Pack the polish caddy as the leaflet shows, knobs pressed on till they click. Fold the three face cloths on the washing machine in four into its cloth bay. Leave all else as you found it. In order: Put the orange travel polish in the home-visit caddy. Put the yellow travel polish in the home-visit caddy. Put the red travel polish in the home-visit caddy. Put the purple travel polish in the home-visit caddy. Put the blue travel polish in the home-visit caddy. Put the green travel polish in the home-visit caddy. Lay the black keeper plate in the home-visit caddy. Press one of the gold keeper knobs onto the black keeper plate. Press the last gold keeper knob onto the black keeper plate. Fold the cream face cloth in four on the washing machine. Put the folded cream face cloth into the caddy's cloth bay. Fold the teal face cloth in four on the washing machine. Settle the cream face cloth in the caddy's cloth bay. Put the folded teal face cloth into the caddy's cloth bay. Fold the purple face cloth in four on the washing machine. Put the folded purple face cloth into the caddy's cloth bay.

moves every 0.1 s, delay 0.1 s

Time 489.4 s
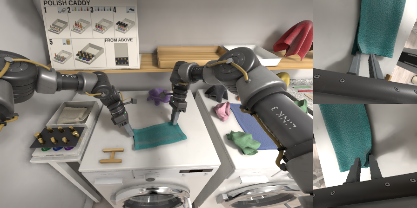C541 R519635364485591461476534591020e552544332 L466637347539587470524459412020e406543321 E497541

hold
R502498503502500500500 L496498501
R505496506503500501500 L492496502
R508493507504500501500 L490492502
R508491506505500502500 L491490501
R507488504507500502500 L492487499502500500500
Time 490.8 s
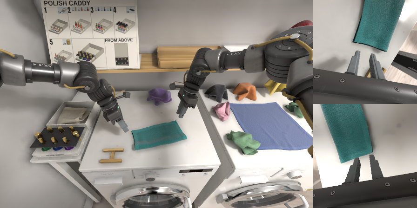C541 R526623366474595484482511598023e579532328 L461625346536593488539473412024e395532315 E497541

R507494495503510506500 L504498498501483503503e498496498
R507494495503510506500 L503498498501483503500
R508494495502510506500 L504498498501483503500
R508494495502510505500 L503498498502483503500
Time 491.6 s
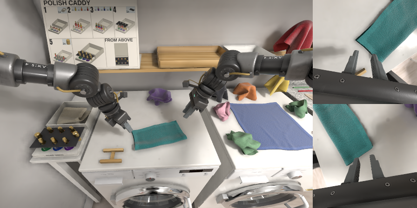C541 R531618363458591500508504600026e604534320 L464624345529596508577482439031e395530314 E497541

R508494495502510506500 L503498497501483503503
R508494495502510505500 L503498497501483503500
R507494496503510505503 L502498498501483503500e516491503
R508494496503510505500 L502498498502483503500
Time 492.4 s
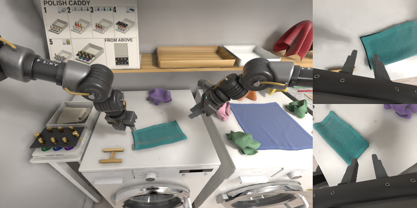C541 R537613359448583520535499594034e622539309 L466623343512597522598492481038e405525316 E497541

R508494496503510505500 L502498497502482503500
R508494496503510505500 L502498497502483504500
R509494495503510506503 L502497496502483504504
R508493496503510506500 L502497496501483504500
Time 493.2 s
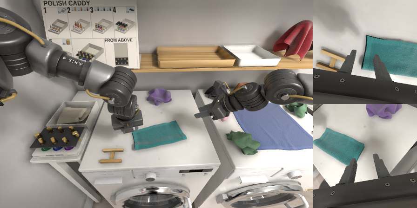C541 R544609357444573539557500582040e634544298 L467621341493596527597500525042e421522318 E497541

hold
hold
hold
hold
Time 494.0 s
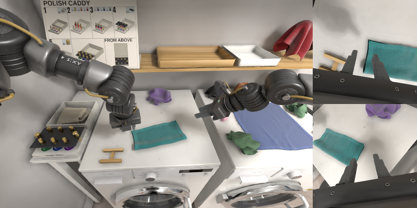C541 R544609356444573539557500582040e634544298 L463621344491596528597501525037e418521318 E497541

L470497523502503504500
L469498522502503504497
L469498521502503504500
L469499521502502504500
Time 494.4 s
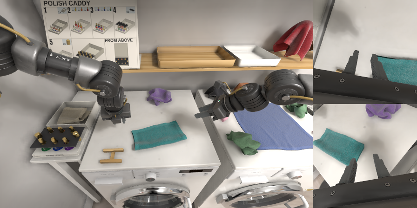C541 R544609356444573539557500582040e634544298 L451620353487594531598506521031e411521316 E497541

L470499520502502504500
L470499519502502504494
L470499517502502505500
L470499516501502505500
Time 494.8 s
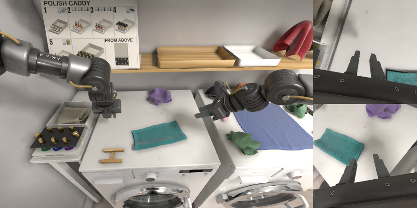C541 R544609356444573539557500582040e634544298 L439620361483593533598511518025e405522315 E497541

L468500515501502504500e480511497
L467500514501502504495e477515497
L465502513501502505500
L464502513501503505497
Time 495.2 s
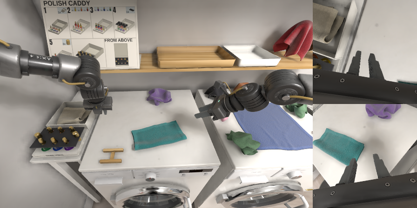C541 R544609356444573539557500582040e634544298 L426620367479591535597517515020e398526314 E497541

L465502512501503505500
L466502511501502505497e482511495
L468503511501501505500e483514496
L470504510501501504500e486511496
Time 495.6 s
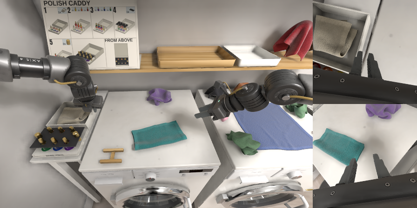C541 R544609356444573539557500582040e634544298 L412620372474589537596523512014e391529312 E497541

L475505510e491506497
L479505510501501502496e493505498
L485505509e493510499
L488507509e492516500
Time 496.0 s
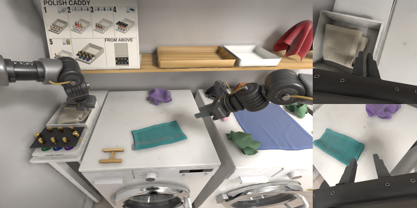C541 R544609356444573539557500582040e635544298 L402622376471588538596527511009e387532310 E497541

L489510508
L489511508500500500497
L491513507
L493514507500500500495
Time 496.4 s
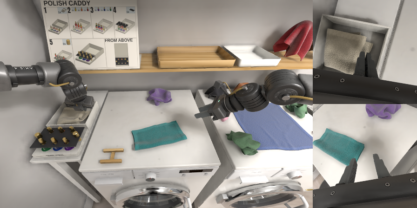C541 R544609356444573539557500582040e635544298 L397626380470588538596528511002e384538310 E497541

L495516506
L497515506
L498510504
hold
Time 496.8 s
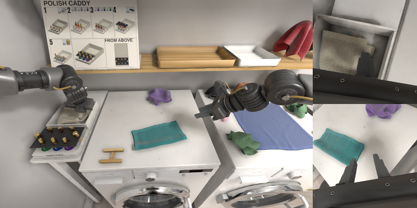C541 R544609356444573539557500582040e634544298 L395632382470588538596528510000e385542312 E497541

hold
hold
hold
L500502502
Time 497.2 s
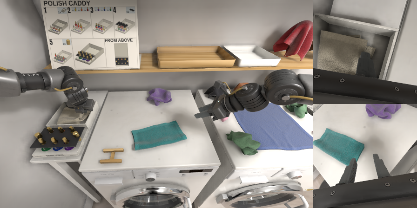C541 R544609356444573539557500582040e634544298 L394633383470588538595528511000e385543312 E497541

L499504504
L499505506
L499505505
L499503503
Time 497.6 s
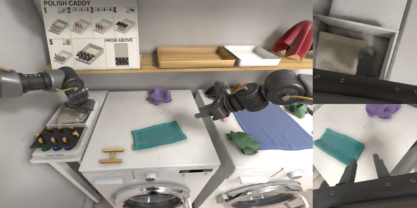C541 R544609356444573539557500582040e634544298 L394634384470588538596528511000e386544313 E497541

hold
hold
hold
L500501500
L500503500
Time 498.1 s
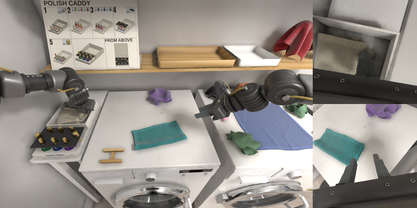C541 R544609356444573539557500582040e634544298 L394635385470588538596528511000e386545313 E497541

L500504500
L500503500
L500502500
hold
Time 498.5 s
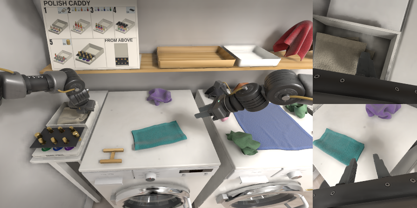C541 R544609356444573539557500582040e634544298 L394636385470588538595528511000e387546313 E497541

hold
hold
L500502500
L500503500
L498503500
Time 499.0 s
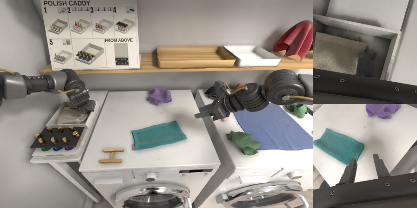C541 R544609356444573539557500582040e634544298 L394637385470588538595528511000e387546313 E497541

L495502501
L493502501
L491502501
L491502500
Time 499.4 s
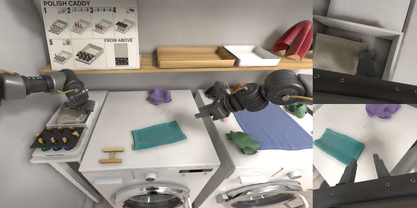C541 R544609356444573539557500582040e634544298 L393637386471588538596527510000e386546313 E497541

L491502500
L491502501
L490502501
L490502501e494506497
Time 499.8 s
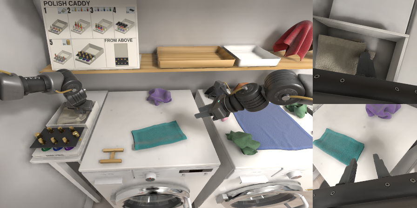C541 R544609357444573539557500582040e634544298 L390637386471588538596527510000e385546313 E497541

L491502500e494508498
hold
hold
hold
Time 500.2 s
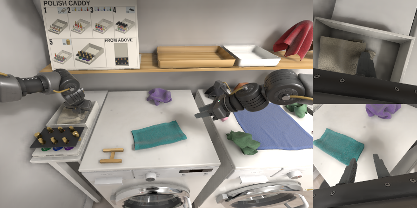C541 R544609356444573539557500582040e634544298 L388637386471588538596527510000e383548312 E497541

L497497499500500500510
L497492499
L499487498
L501485497500500500505
L504484496
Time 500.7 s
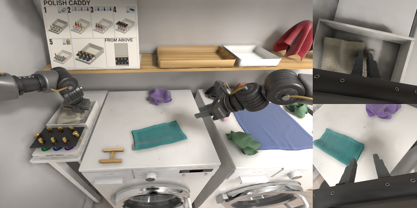C541 R544609356444573539557500582040e635544298 L388634386471588538596527510010e382546311 E497541

L506483495500499500505
L509483493499499500500
L511483491499499499505
L514482489498499499500
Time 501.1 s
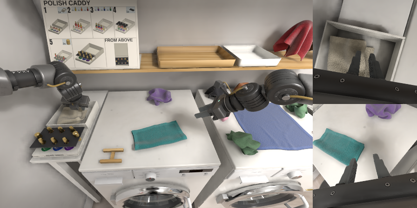C541 R544609356444573539557500582040e634544298 L390628384471588538596527511020e382542310 E497541

L517481486498498498505
L520480485498497498500
L520481485
L513487490499499499500
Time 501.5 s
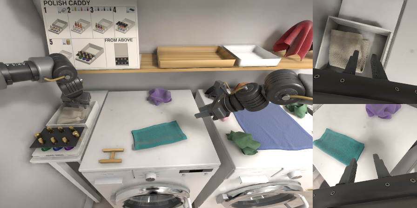C541 R544609356444573539557500582040e634544298 L396620379472589535596525513030e382537309 E497541

hold
hold
hold
hold
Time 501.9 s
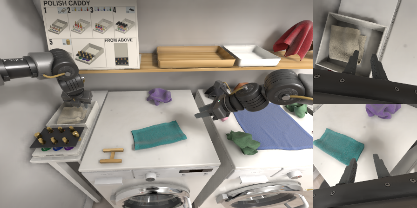C541 R544609356444573539557500582040e634544298 L400617376472590534596525513030e383535309 E497541

L516500494499498498503
L531500488499497496506e513493506
L540501486499497495500e517490507
L539501486499497495503e519486506
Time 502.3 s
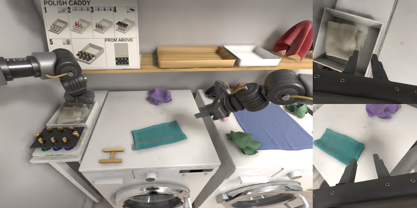C541 R544609356444573539557500582040e635544298 L405617374474591533596522515036e385534310 E497541

L538502485499497495500e518489506
L537501485499497495503
L537501485499497495500
L535502485498497496500e518495506
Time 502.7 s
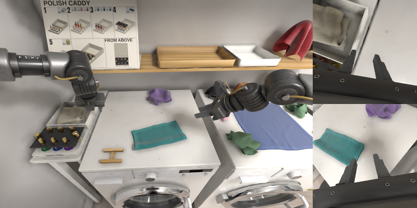C541 R544609356444573539557500582040e634544298 L420618368479593531597516519042e392530312 E497541

L535502485499498496500e520490505
L535502484499498496500e520491505
L536503484499498496500
L536504483499498496500
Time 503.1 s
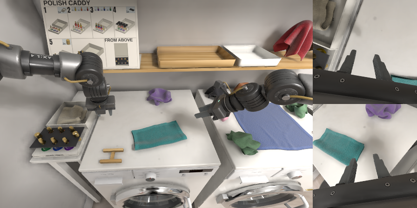C541 R544609356444573539557500582040e634544298 L435618362483594529597511522042e399527315 E497541

L538505482499498496500
L538505481499498497500
L539506481499498497500
L539507481500498497500e527502507
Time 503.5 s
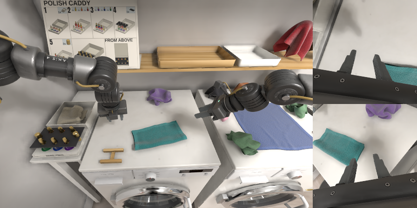C541 R544609356444573539557500582040e635544298 L450620356487595528597506525042e408528318 E497541

L537508481500498496500e531495504
L534509482e531494503
L530510484499499497500e527500503
L528511486
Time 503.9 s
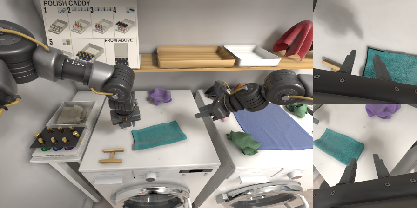C541 R544609356444573539557500582040e634544298 L464623348490596528596502528042e420527320 E497541

L521511489500499498500
L516510492
L510511495
L507513497
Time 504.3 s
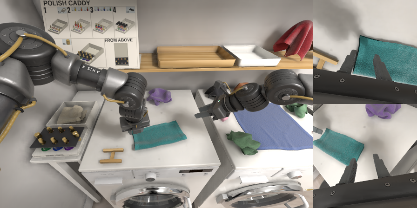C541 R544609356444573539557500582040e634544298 L474628344492596527596500529042e429531322 E497541

L504515498
L503517498
L503518499
L502517499
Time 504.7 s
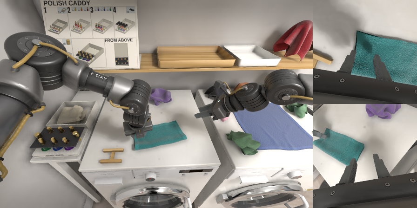C541 R544609356444573539557500582040e634544298 L476633343492596527596500529042e430535323 E497541

L501511499
hold
L499501500
hold
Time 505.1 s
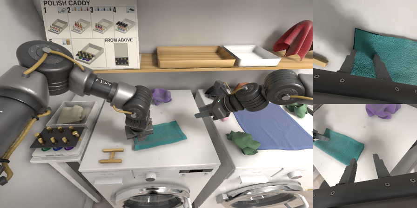C541 R544609356444573539557500582040e634544298 L476638343492596527596500529042e431538324 E497541

hold
L500500500
hold
L500502500
L500504500
L500505500
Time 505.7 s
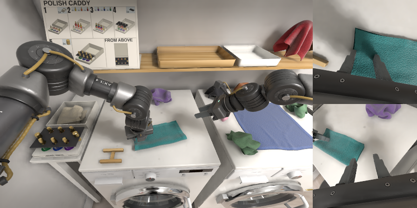C541 R544609356444573539557500582040e634544298 L476638343492596527596500529042e431538324 E497541

L500505500
L500505500
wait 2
L500505500499500500493
hold
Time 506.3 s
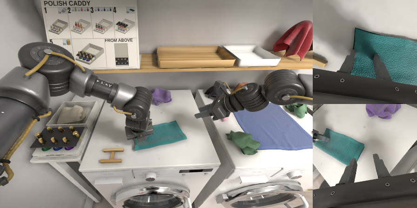C541 R544609357444573539557500582040e634544298 L476639343492596528596500529042e431539324 E497541

hold
L499505500
hold
hold
L499505500500500500494
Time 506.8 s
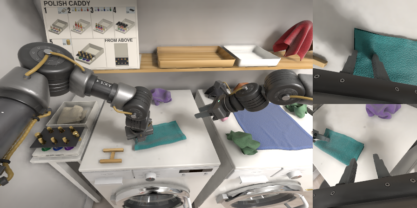C541 R544609357444573539557500582040e634544298 L476639343492596527596500529036e431539324 E497541

hold
hold
hold
L499505500499500500494
hold
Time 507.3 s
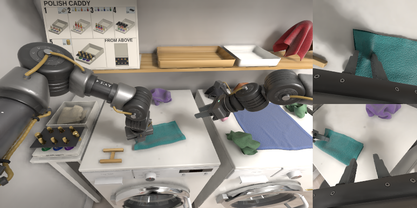C541 R544609357444573539557500582040e634544298 L476639343492596528596499529030e431539324 E497541

hold
hold
L499505500500500501493
hold
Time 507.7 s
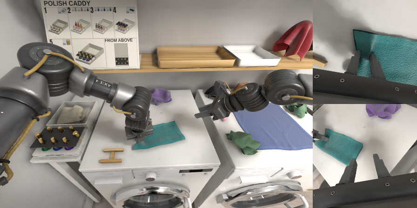C541 R544609357444573539557500582040e634544298 L476639343493596527596499529019e431539324 E497541

hold
hold
L499505500499500500493
hold
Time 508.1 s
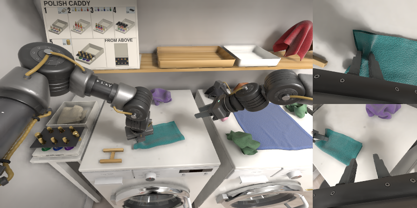C541 R544609357444573539557500582040e634544298 L476639343492596528596500529013e431539324 E497541

hold
hold
L499505500500500500495
hold
hold
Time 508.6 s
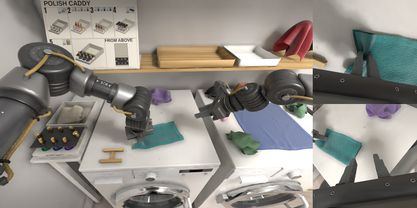C541 R544609357444573539557500582040e634544298 L476639343492596527596499529010e431539324 E497541

hold
L498505500499500501495
hold
hold
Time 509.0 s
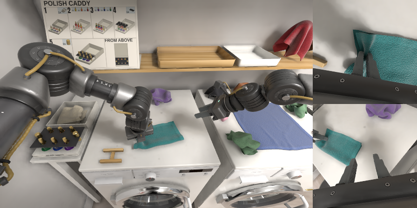C541 R544609357444573539557500582040e634544298 L476639343492596527596500529008e431539324 E497541

L498505500
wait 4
L496501501500501500500
L493495503500502500500
L489486506500504500500
L487478508500506500500
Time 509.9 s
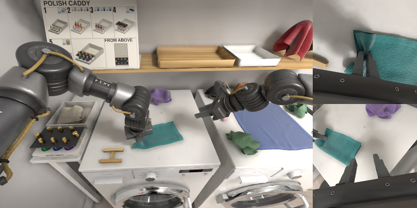C541 R544609356444573539557500582040e634544298 L475638343493596527596500528008e430538324 E497541

L486473508500507500500
L487474508500506500500e482477493
L490479506500505500500
L493485504
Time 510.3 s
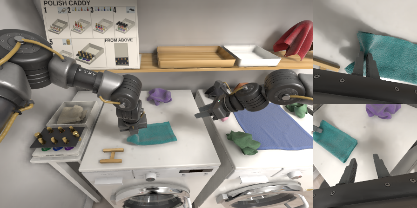C541 R544609356444573539557500582040e635544298 L470629346495596528598500519008e422531322 E497541

L496493502500502500500
hold
hold
hold
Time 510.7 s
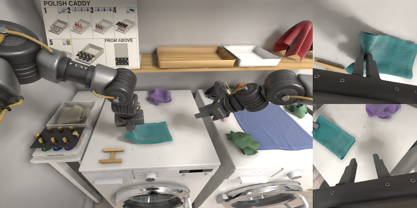C541 R544609356444573539557500582040e634544298 L468625347496596528599500516008e420528320 E497541

hold
L497495510500504500500
L494490520500507500500
L491487526500508500500
L490488524500508500500
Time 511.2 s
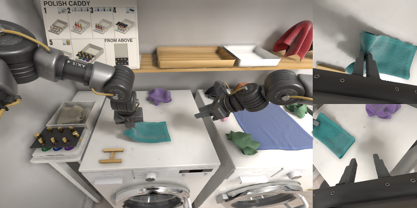C541 R544609356444573539557500582040e634544298 L467623351497596528599500512008e418527320 E497541

L489488523500507500500
L488489522500507500500
L486490521500506500500
L485490520500506500500
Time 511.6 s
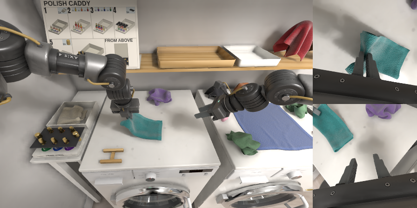C541 R544609356444573539557500582040e634544298 L463619360500596528600500502008e413526318 E497541

L484491518501505500500
L483492517501504500500
L483494515
L483495514
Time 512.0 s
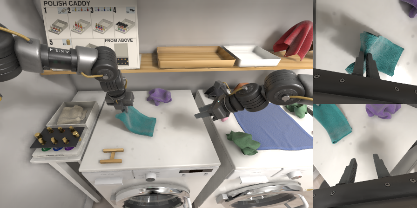C541 R544609356444573539557500582040e634544298 L457615368501596528600500495008e409525317 E497541

L480496513
L478496512500500501500
L475496511501500503500e495496497
L473497511501499504500e497495497
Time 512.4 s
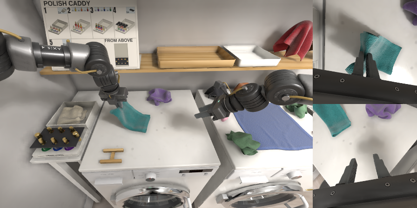C541 R544609356444573539557500582040e634544298 L449614373501596528600500495008e405525316 E497541

L470497511501498505500
L469497509501498506500
L468497508501499506500
L467498506501499507500
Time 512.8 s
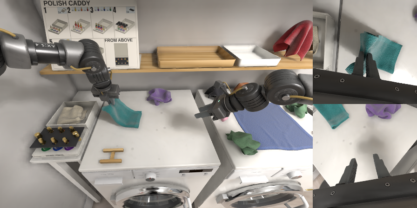C541 R544609356444573539557500582040e634544298 L438612377494595529600507497007e403523315 E497541

L467498504501499507500
L468497502501499507500
L469497500501499507500
L468497499500499507500e487503496
